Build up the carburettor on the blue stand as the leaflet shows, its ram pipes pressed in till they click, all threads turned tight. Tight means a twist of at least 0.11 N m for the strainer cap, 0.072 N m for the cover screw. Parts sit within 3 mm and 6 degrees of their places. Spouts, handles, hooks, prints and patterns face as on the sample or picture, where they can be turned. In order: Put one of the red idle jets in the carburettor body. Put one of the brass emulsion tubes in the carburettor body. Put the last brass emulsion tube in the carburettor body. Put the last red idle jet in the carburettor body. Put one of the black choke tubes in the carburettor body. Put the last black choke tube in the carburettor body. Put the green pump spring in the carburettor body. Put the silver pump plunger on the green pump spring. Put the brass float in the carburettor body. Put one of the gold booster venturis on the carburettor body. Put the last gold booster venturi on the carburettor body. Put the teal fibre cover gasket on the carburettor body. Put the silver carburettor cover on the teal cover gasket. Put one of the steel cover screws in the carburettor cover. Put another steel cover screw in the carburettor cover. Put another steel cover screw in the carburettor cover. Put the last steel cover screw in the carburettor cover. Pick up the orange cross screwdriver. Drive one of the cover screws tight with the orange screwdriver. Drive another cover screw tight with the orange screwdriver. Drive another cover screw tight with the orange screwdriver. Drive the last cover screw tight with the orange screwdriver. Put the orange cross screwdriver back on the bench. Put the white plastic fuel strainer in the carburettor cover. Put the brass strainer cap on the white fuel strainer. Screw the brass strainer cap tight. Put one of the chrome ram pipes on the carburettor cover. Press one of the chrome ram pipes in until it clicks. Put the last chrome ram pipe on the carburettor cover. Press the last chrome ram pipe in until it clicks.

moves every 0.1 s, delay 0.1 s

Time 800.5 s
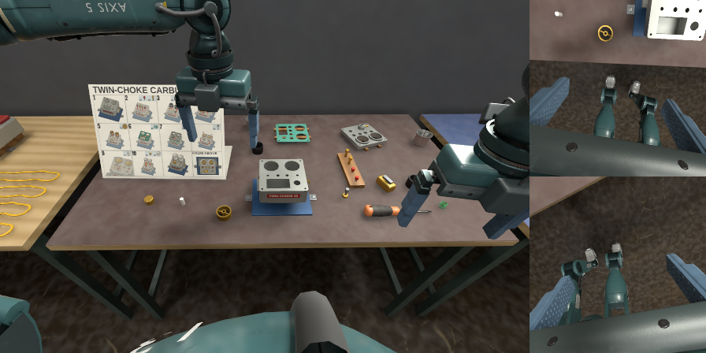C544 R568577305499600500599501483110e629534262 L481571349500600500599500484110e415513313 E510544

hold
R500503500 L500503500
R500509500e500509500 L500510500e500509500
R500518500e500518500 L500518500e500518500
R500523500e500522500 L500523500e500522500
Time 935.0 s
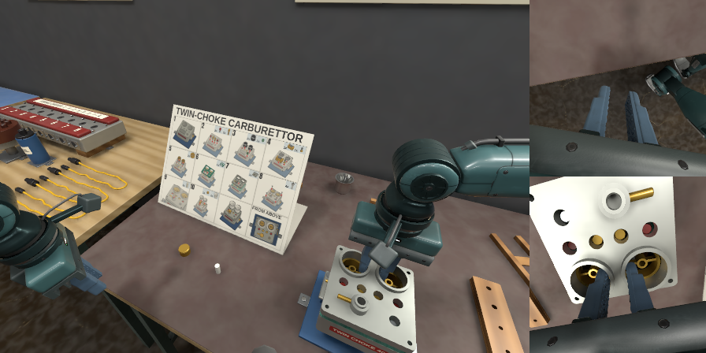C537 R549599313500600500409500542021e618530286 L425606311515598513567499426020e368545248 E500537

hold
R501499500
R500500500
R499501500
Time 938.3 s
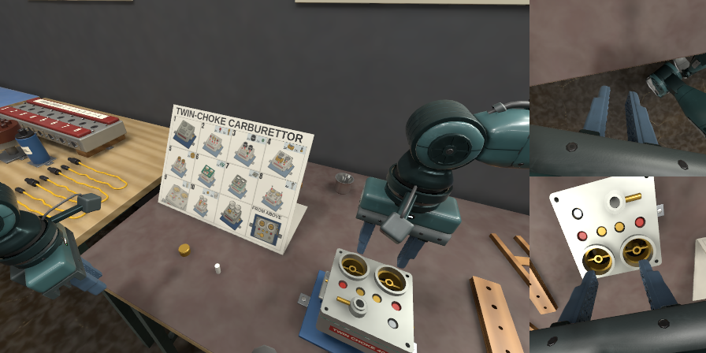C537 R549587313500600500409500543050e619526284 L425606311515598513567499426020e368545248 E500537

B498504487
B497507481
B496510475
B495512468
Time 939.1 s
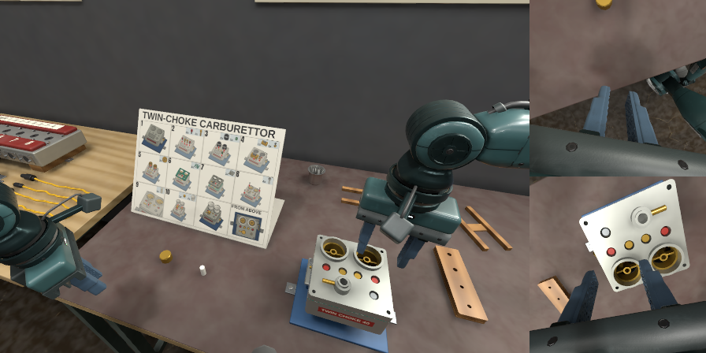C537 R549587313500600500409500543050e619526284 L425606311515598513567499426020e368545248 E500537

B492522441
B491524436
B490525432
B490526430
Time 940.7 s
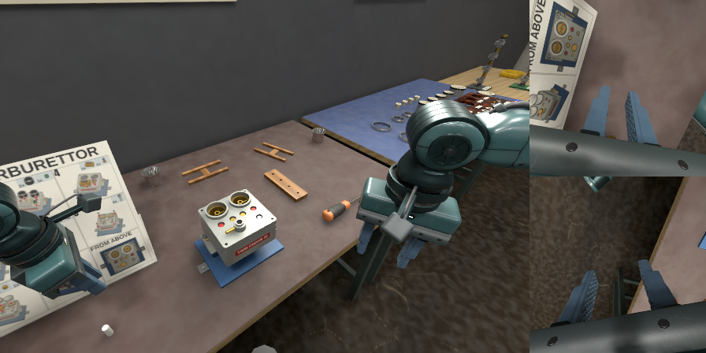C537 R549587313500600500409500543050e619526284 L426606311515598513567499426020e368545248 E500537

B490527428
B491526431
B491525434
B491522439
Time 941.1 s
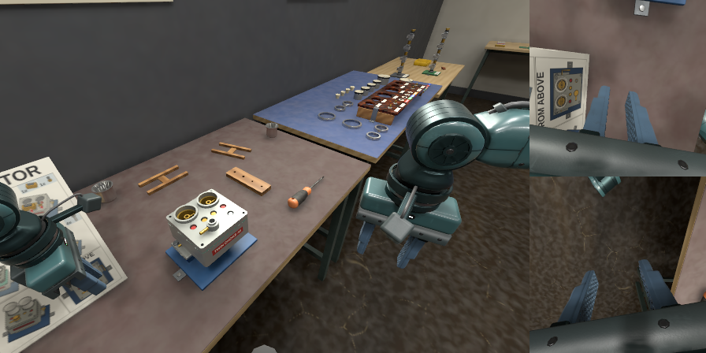C537 R549587313500600500409500543050e619526284 L426606311515598513567499426020e368545248 E500537

B491521443
B492519448
B493517453
B494515460
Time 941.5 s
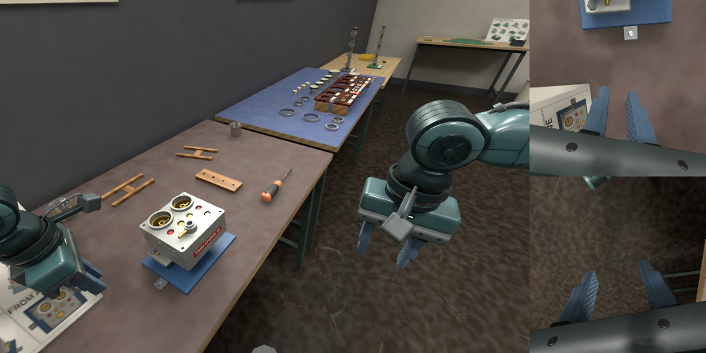C537 R549587313500600500409500543050e619526284 L426606311515598513567499426020e368545248 E500537

B495513465
B496511471
B497508477
B497506484
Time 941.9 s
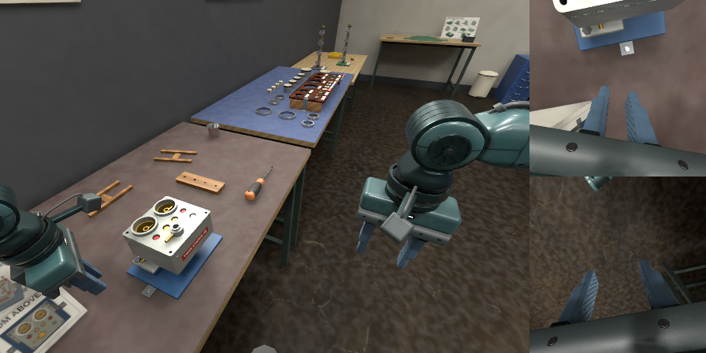C537 R549587313500600500409500543050e619526284 L426606311515598513567499426020e368545248 E500537

B498503491
hold
hold
hold
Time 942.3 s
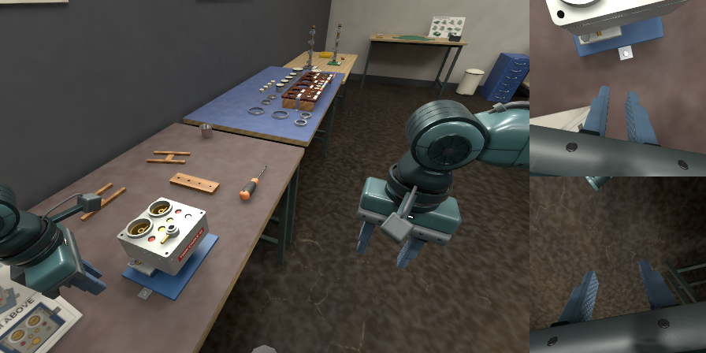C537 R549587313500600500409500543050e619526284 L425606311515598513567499426020e368545248 E500537

hold
hold
R500497500 L500497500
R500491500e500491500 L500491500e500491500
R500483500e500482500 L500483500e500482500
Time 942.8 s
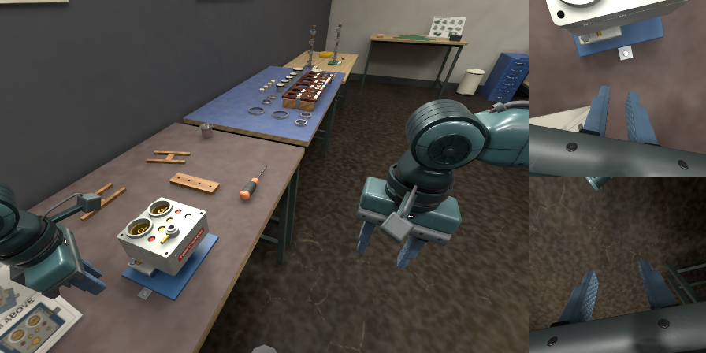C537 R549586313500600500409500542050e619525284 L425606311515598513567499426020e368544248 E500537

R500477500e500478500 L500477500e500478500
R500475500e500478500 L500475500e500479500
R500476500e500478500 L500476500e500479500
R500478500e500478500 L500478500e500478500
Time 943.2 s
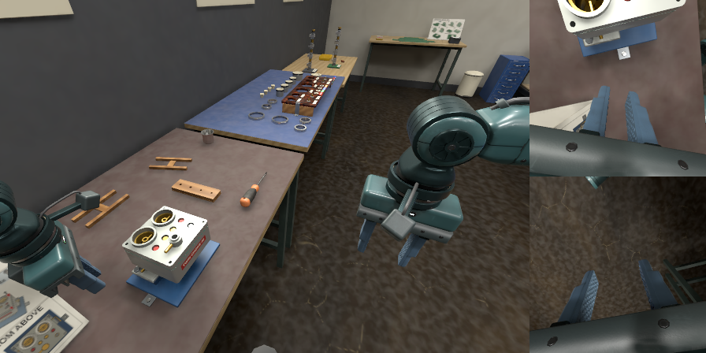C537 R549585313500600500409500542050e619524284 L425605311515598513567499426020e368544248 E500537

R500480500e500479500 L500480500e500478500
R500484500e500480500 L500484500e500479501
R500492500e500488501 L500492500e499488501
Le500497501
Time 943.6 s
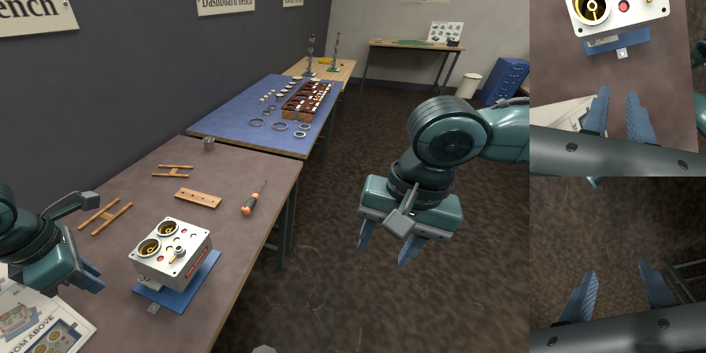C537 R549586313500600500409500543050e619525284 L425606311515598513567500426020e368545248 E500537

L500501500
hold
hold
L493496504
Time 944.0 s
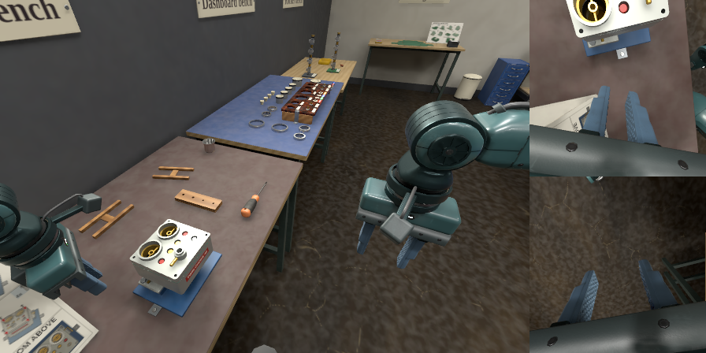C537 R549587313500600500409500542050e619526284 L425607311515598513567499426020e368545248 E500537

L485493510
L473490520499500501500
L463488530498499502500
L458490536498499502500
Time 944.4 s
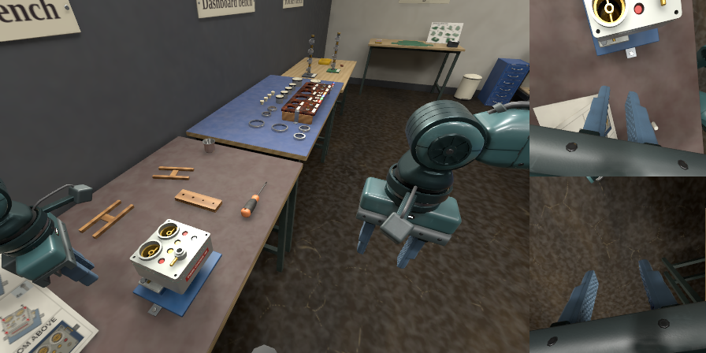C537 R549587313500600500409500543050e619526284 L416603318514598512567499426020e368545249 E500537

L455493540498499502500
L453497540498499503500
L453501538498499503500e506500525
L451507535498499503500e508500526
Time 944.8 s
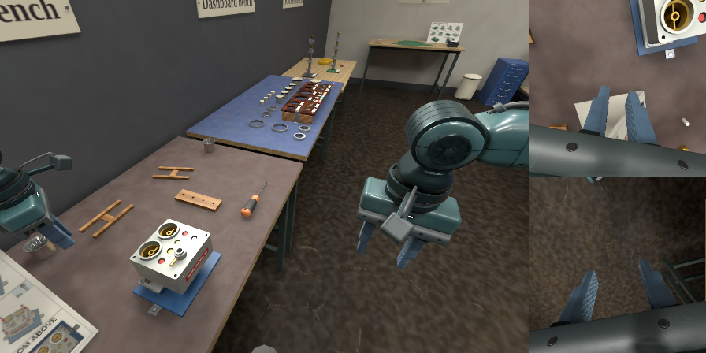C537 R549587313500600500409500543050e619526284 L396601335511599509568498427020e370546259 E500537

L448512532498499504500e510503528
L447519521498499504500e509506523
L446526510498499504500e507507515
L449533495498499504500e503509504
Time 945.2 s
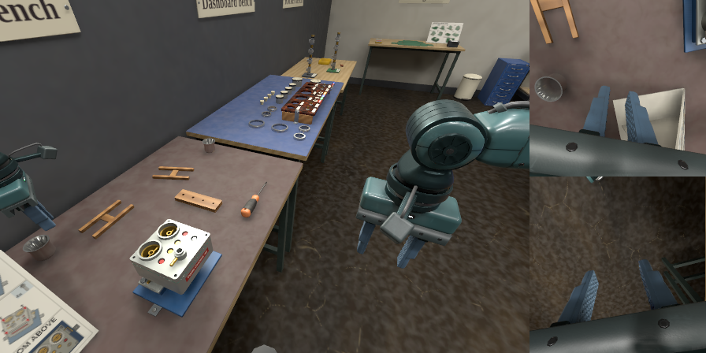C537 R549587313500600500409500543050e619526284 L373607346507600505569498428020e374548269 E500537

L455536481498499504500e498509492
L461537469e492506484
L467537462498499503500
L473534460
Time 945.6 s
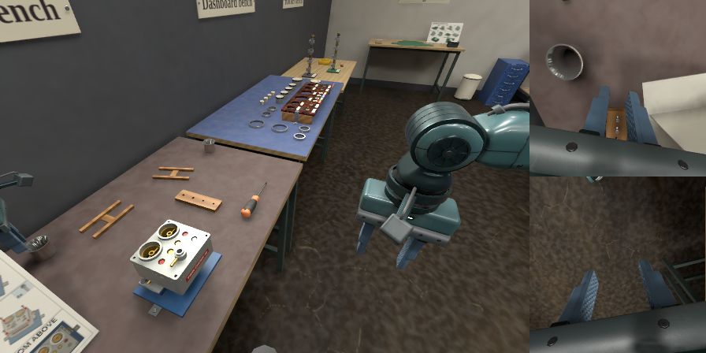C537 R549586313500600500409500542050e619526284 L355622336503600502570499429020e372551263 E500537

L478531461499500502500
L485522471499500502500
L492513482
L496506491
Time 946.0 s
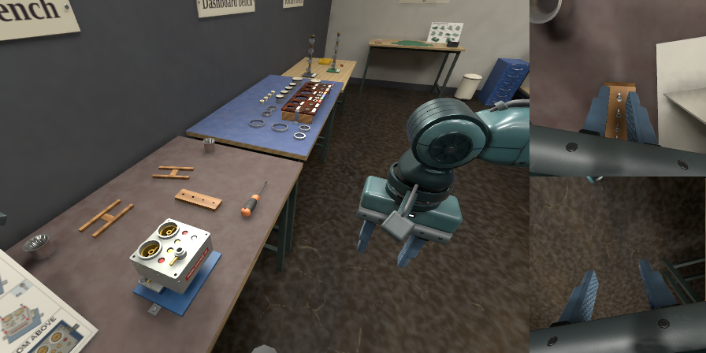C537 R549586313500600500409500543050e619526284 L346634321500600500571500429020e370551255 E500537

L499502497
hold
hold
L499505498
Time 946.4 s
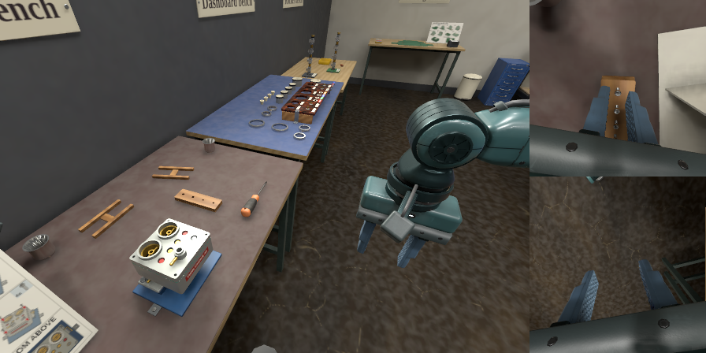C537 R549586313500600500409500543050e619526284 L346635320500600500571500429020e369551255 E500537

L499510497
L499513496500499500500
L499515496
L499512498
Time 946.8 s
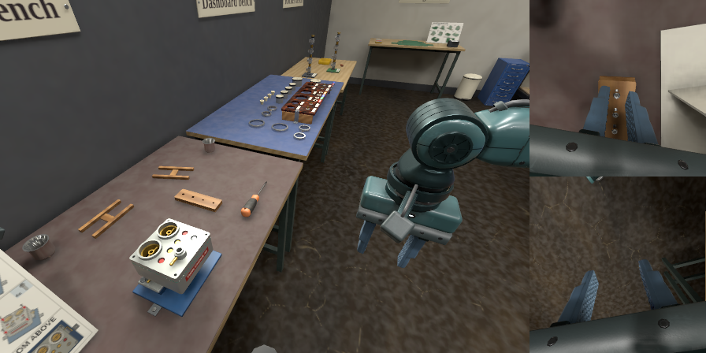C537 R549586313500600500409500543050e619526284 L345640318500600500571500430020e370553255 E500537

L500508500
hold
L500501500
L500500500500500500480
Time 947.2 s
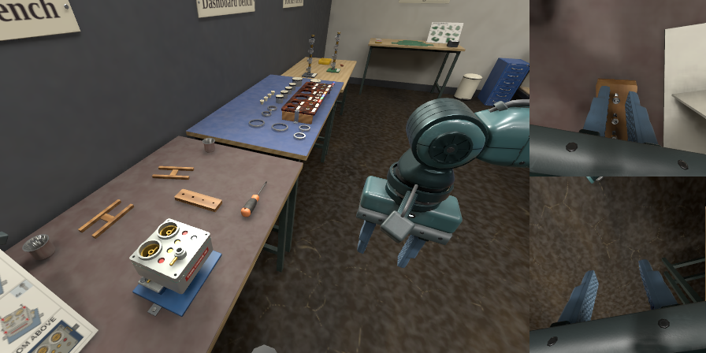C537 R549586313500600500409500543050e619526284 L345642318500600500571500430020e370553256 E500537

hold
hold
hold
hold
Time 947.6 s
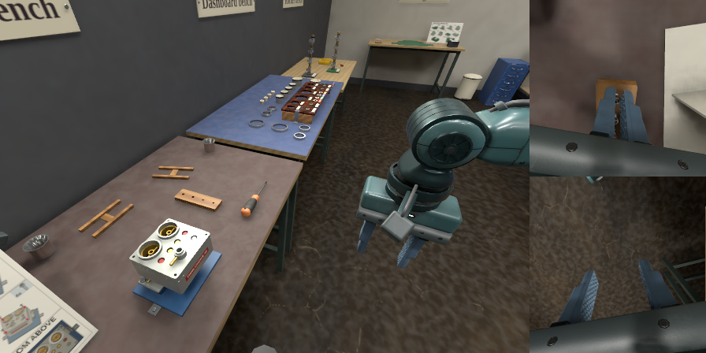C537 R549586313500600500409500543050e619526284 L345643318500600500571500430008e370553256 E500537

hold
L500493500
L500485501
L502476505500499500500
L506470511500498500500
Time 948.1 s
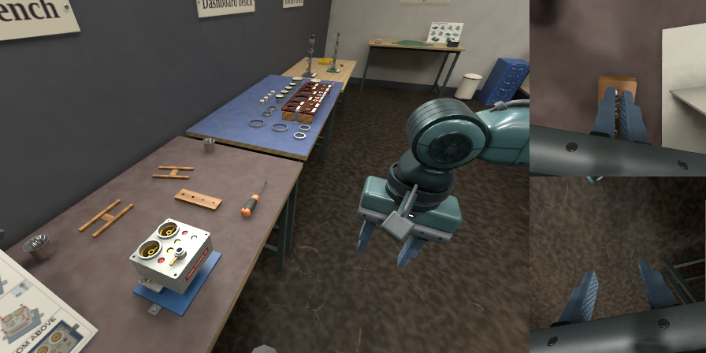C537 R549586313500600500409500543050e619526284 L346636319500600500572500430008e370551255 E500537

L512463523500494500500
L520459534499489500500
L527459538499486500500e507494525
L530462537500485500500
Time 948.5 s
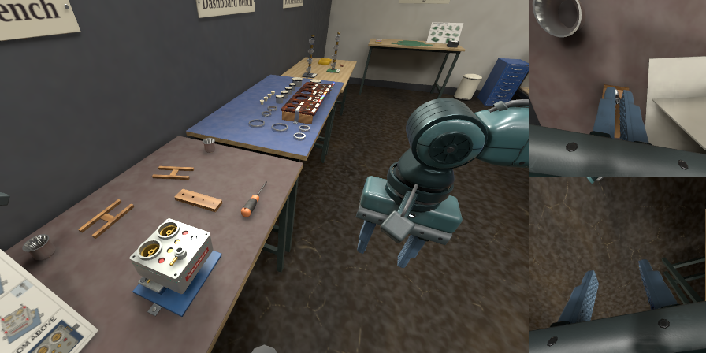C537 R549586313500600500409500543050e619526284 L354619332500600499581500442008e371549261 E500537

L536464535500484500500
L542469531500482500500
L548474527500481500500
L553479522500481500500
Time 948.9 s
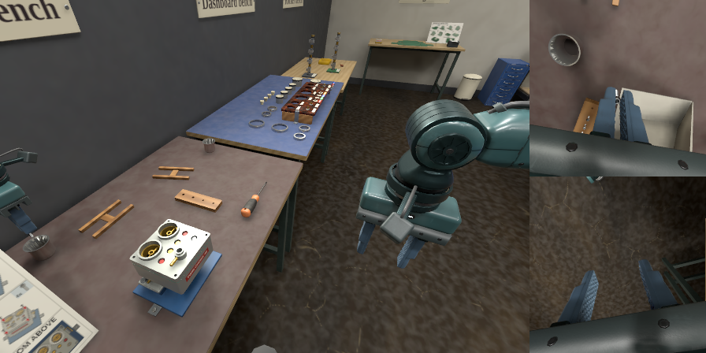C537 R549587313500600500409500543050e619526284 L372605346500600500594500465008e375547272 E500537

L556485517500481500500e510496518
L558489513500481499500e511495520
L561494512500481499500
L561498511500481500500
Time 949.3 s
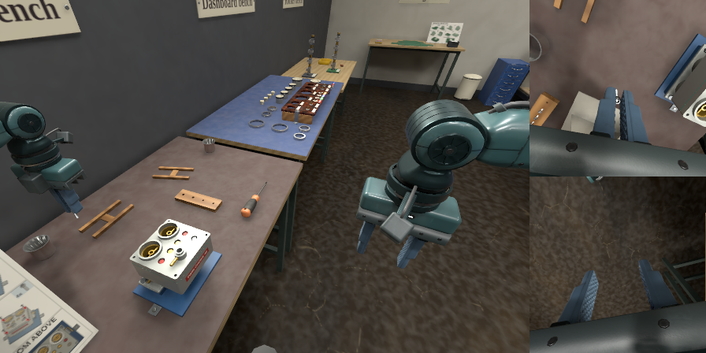C537 R549587313500600500409500542050e619526284 L398600353500600500600500493008e380546281 E500537

L561501511500482500500
L560504512500483499500
L558510513500484499500e526502528
L554515513500486500500
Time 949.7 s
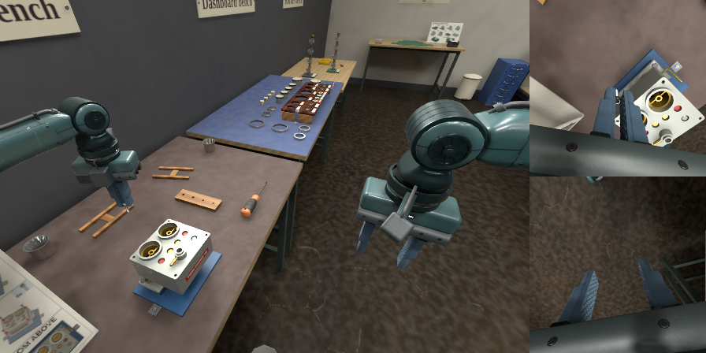C537 R549586313500600500409500543050e619526284 L425602359500600500598500519008e391548292 E500537

L541520510500490500500
L527524507500493499500
L512519504501496499500
L503512501501498500500
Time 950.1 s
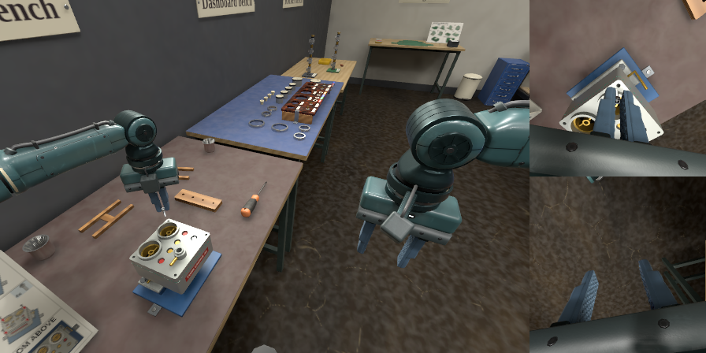C537 R549586313500600500409500542050e619526284 L438611362500600500595500531008e398552299 E500537

L500505500
L500502500
hold
hold
hold
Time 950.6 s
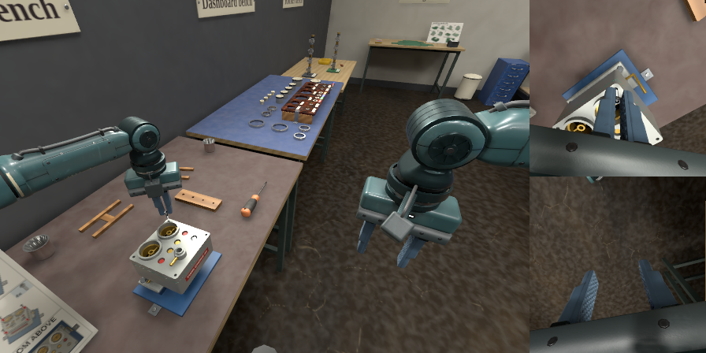C537 R549586313500600500409500543050e619526284 L438612362500600500595500531008e398552299 E500537

L500501499
L500503498
L500505499
L499505500
L499505500
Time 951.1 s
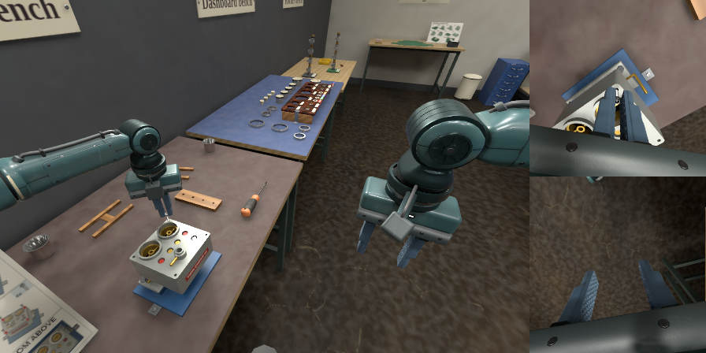C537 R549586313500600500409500543050e619526284 L438614362500600500595500531008e398553298 E500537

L500505500
L500506500
L500506500
L500505500
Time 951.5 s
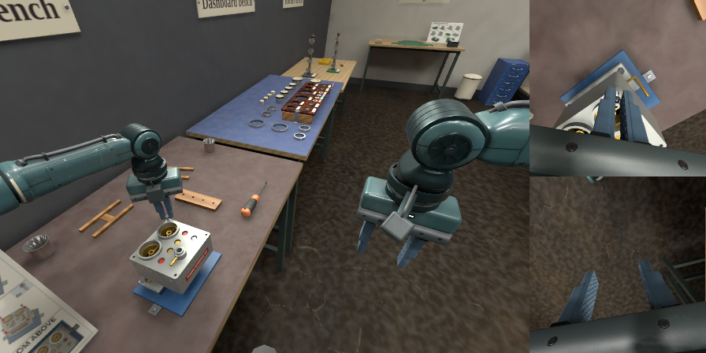C537 R549586313500600500409500543050e619526284 L437617362500600500595500531008e398554298 E500537

L500505500
L500505500
L500505500
hold
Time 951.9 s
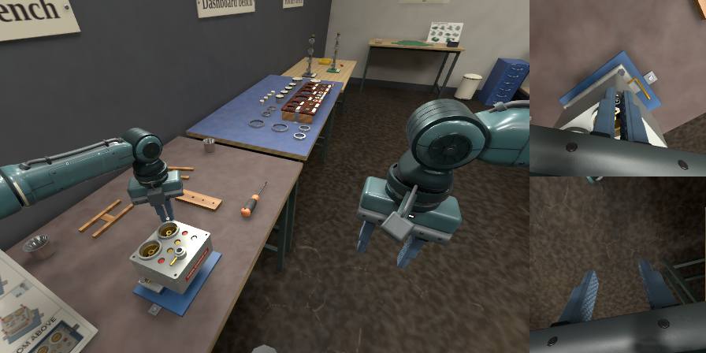C537 R549586313500600500409500543050e619526284 L437619362500600500595500531008e399555298 E500537

hold
hold
L500500500
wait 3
L500500500500500500510
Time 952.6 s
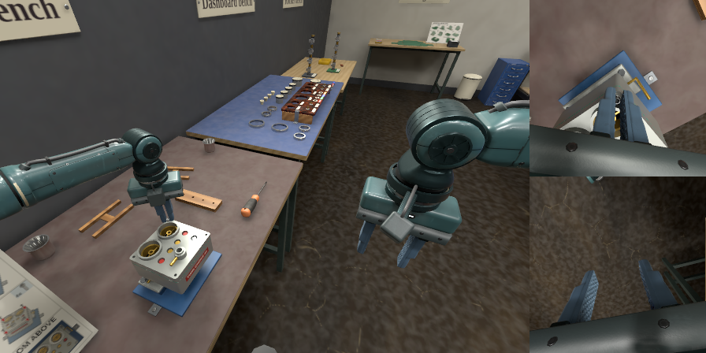C537 R549586313500600500409500543050e619526284 L437619362500600500595500531008e399555298 E500537

L500500500500500500507
hold
hold
L500498500
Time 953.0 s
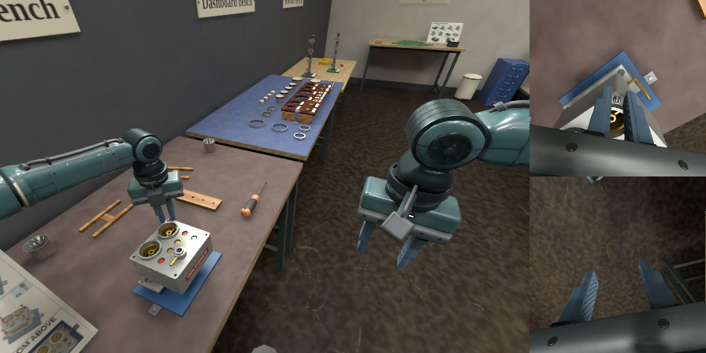C537 R549586313500600500409500543050e619526284 L437619362500600500595500531015e399555298 E500537

L500494500
L498487500
L492480498
L481479495499501500505
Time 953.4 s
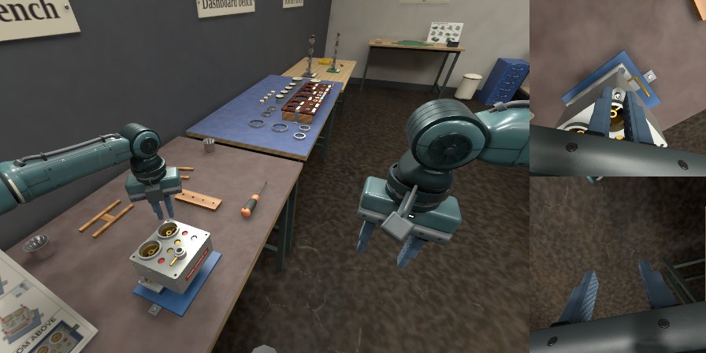C537 R549586313500600500409500543050e619526284 L436613361500600500595500531015e397553297 E500537

L465484493500502500500
L452493492500503500500
L445502493500503500500
L442510495500503500500e481499480
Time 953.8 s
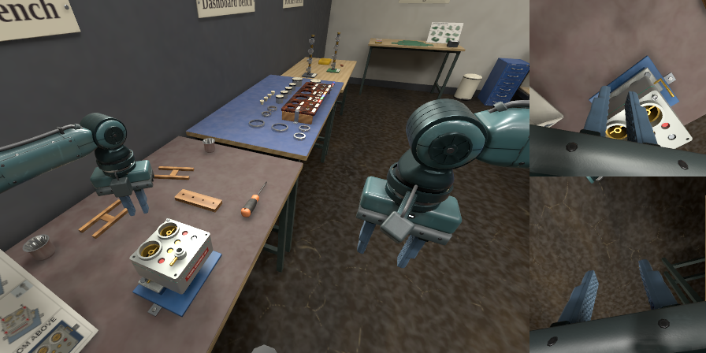C537 R549586313500600500409500543050e619526284 L417610358500600500596500527020e388551289 E500537

L443515496500504500500e485500483
L444518497500504500500e489503486
L445522498500503500500e494506492
L444524497500503500500e496507493
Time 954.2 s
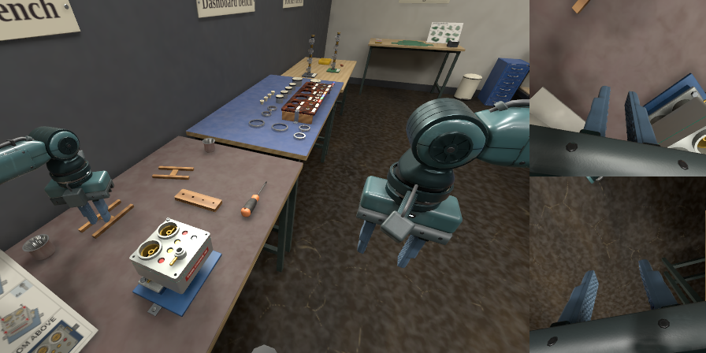C537 R549586313500600500409500543050e619526284 L391618357500600500597500522020e383552283 E500537

L446525494500504501500
L448525489500504501500
L450523481501504500500
L453520472501504500500
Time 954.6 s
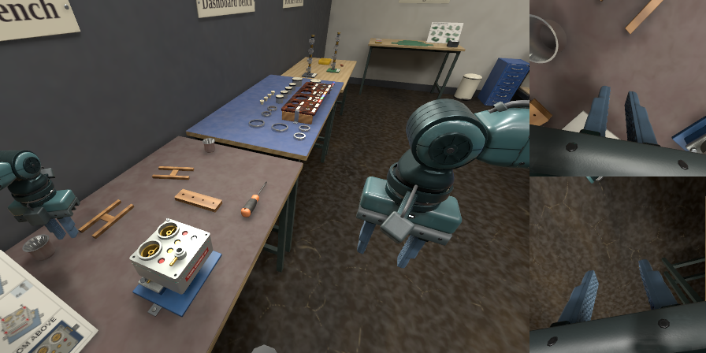C537 R549586313500600500409500543050e619526284 L368628351500600500599500516020e381556279 E500537

L457517463500504501500
L462513457500503501500
L466509452500503500500
L470506451500503500500
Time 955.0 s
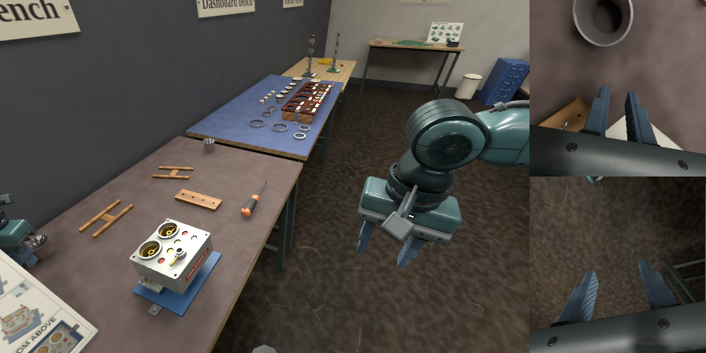C537 R549586313500600500409500543050e619526284 L351634332500600500599500511020e373556265 E500537

L473505453500502500500
L477504458
L485502471
L492501483
